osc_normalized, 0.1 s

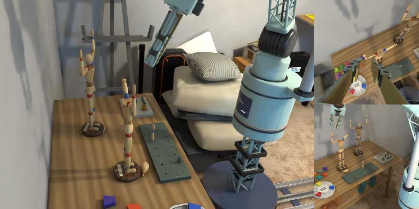R 758 331 573, 39 -6 -92, -51 -84 -16, 34. Camera 1000 1130 889, -27 -82 -50, -96 28 7

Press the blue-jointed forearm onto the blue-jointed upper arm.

[-0.017, -0.032, -0.030, -0.012, 0.020, -0.011, 0.62]
